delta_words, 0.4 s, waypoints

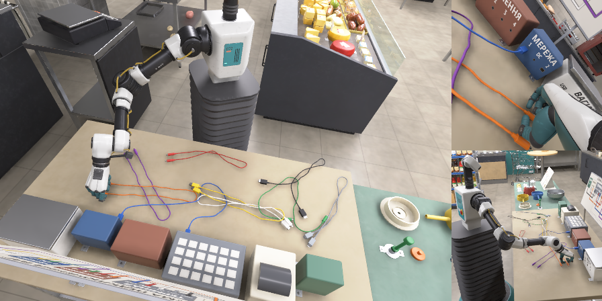R -432 908 523, -12 99 0, -1 0 -100, 6, tips 17 32 106, 18 62 108, 6 43 74, -10 41 66, -22 39 59. Base. Camera 910, 5 75 66, 100 -7 0

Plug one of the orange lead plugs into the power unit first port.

R down 5 tipaway 0 close 1t500500500i500500500m500500500r500500500l500500500 B500500500
